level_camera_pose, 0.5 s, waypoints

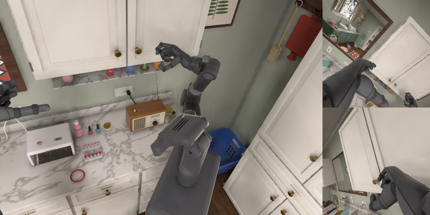R 34 522 801, -92 33 -22, -37 -54 76, 25, tips 16 18 113, 17 73 106, 6 44 72, -10 40 65, -22 39 58. L -268 381 392, 55 17 82, 83 2 -56, 96, tips 15 12 123, 21 -106 124, 4 -106 125, -13 -107 122, -28 -104 102. Camera 1154, 7 70 71, 99 -10 0
R509630450408533478463446576025t500500500i500500500m500500500r500500500l500500500 L433595348555517582583502444096t500500500i500500500m500500500r500500500l500500500

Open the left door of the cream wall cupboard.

R479634458410544504460416537030t500497495i499506501m501500502r500500501l500499501
